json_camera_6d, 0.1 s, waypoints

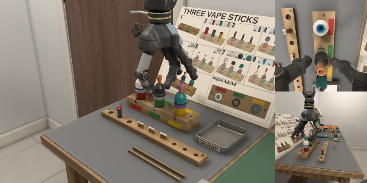R 61 -19 866, 3 91 42, 76 -29 58, 41, tips 0 -34 176, 30 113 167, 0 30 178, -30 113 167. Camera 448, -3 -91 -42
{"arm": {"position": [0.061, -0.019, 0.866], "rotation": [-0.651, -0.300, 0.697, 0.758, -0.294, 0.582], "gripper": 0.041, "thumb": [0.000, -0.034, 0.176], "index": [0.030, 0.113, 0.167], "middle": [0.000, 0.030, 0.178], "ring": [-0.030, 0.113, 0.167]}}

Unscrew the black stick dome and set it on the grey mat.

{"arm": {"position": [0.062, -0.020, 0.866], "rotation": [-0.084, -0.416, 0.905, 0.996, -0.064, 0.063], "gripper": 0.041, "thumb": [0.000, -0.033, 0.176], "index": [0.030, 0.124, 0.158], "middle": [0.000, 0.030, 0.178], "ring": [-0.030, 0.124, 0.158]}}
